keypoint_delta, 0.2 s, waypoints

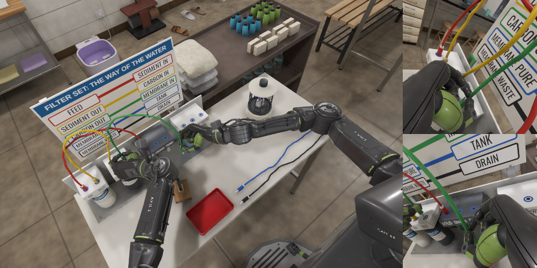R -127 744 471, -76 51 -40, -46 0 89, 0, tips 17 38 107, 19 53 109, 6 45 63, -10 44 56, -22 42 51. L -328 728 441, -42 42 80, 86 -8 50, 0, tips 15 -39 107, 19 -52 108, 7 -45 62, -10 -44 56, -22 -42 51. Base. Camera 947, -6 82 57, 100 7 0

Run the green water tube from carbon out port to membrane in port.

R500501500502501496498501504t502513493i503488493m500500499r500500500l500500500 L500507499504499503496500498t504487492i503512492m500500500r500500500l501500499 B500500500
